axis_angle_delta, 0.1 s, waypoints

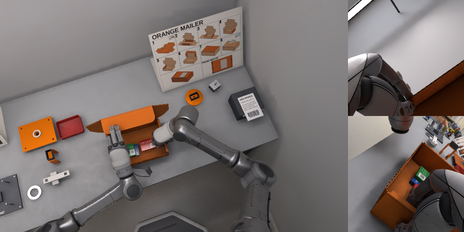R 539 -165 816, 1 0 -100, -2 100 0, 5, tips 17 38 134, 24 60 134, 6 59 133, -11 47 60. L 606 1 995, 97 1 -24, -24 -1 -97, 0, tips 18 -48 131, 23 -62 135, 7 -63 135, -11 -47 60. Base. Camera 237 -107 2099, 30 -10 -95, -33 -94 0

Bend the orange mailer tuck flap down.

right rotation: 0.51 0.84 -0.16 0.6; gripper: 0.0; thumb: 0.2 1.1 -0.3; index: 0.0 -0.1 -0.1; middle: 0.1 0.0 0.0; ring: 0.0 -0.1 0.1
left position: 0.2 -0.1 -0.1; rotation: 0.28 0.95 -0.15 0.1; thumb: 0.3 -2.7 -1.6; index: -0.1 1.9 -0.8; middle: -0.1 1.7 -0.9; ring: 0.0 0.0 0.0
base: 0.0 0.0 0.0
